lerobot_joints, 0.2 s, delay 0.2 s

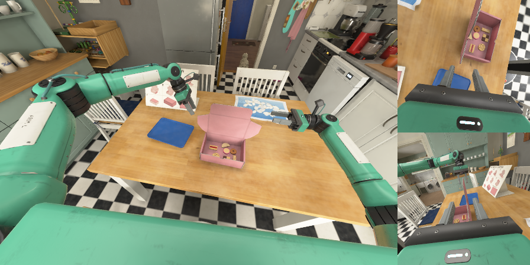R joints 34 48 -26 79 141 -74 100, 636 -298 266, 13 99 0, 99 -13 -6, 45. L joints 90 32 -95 78 114 -71 -49, 679 99 241, -8 -44 -90, -100 3 8, 45. Torso joints 660. Base. Head 6 49. Camera 133 7 688, 65 7 -75, 11 -99 0
{"right_j1.pos": 33.7, "right_j2.pos": 47.8, "right_j3.pos": -26.1, "right_j4.pos": 78.6, "right_j5.pos": 141.3, "right_j6.pos": -74.4, "right_j7.pos": 100.1, "right_grip.pos": 41, "left_j1.pos": 90.3, "left_j2.pos": 31.6, "left_j3.pos": -95.0, "left_j4.pos": 77.8, "left_j5.pos": 113.6, "left_j6.pos": -70.6, "left_j7.pos": -49.1, "left_grip.pos": 41, "t1.pos": 659.8, "forward.pos": 0.0, "left.pos": 0.0, "turn_left.pos": 0.0, "pan.pos": 6.2, "tilt.pos": 48.6}

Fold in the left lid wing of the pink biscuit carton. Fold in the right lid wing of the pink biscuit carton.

{"right_j1.pos": 34.5, "right_j2.pos": 44.7, "right_j3.pos": -28.0, "right_j4.pos": 81.9, "right_j5.pos": 138.4, "right_j6.pos": -69.3, "right_j7.pos": 102.2, "right_grip.pos": 41, "left_j1.pos": 88.2, "left_j2.pos": 29.5, "left_j3.pos": -93.7, "left_j4.pos": 73.8, "left_j5.pos": 114.6, "left_j6.pos": -71.4, "left_j7.pos": -56.8, "left_grip.pos": 41, "t1.pos": 659.6, "forward.pos": 0.0, "left.pos": 0.0, "turn_left.pos": 0.0, "pan.pos": 6.1, "tilt.pos": 48.6}
